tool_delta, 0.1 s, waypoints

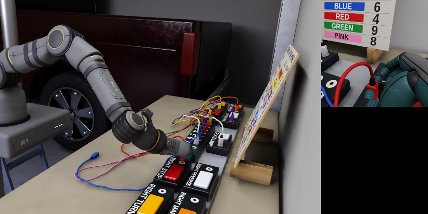R 89 376 749, 27 70 66, 94 -4 -34, 4, tips 16 27 90, 15 49 91, 5 38 53. Base. Camera 432, 2 29 96, 100 -6 0

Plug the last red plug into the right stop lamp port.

R493500507500500500496t501519490i504483489m500499500 B500500500
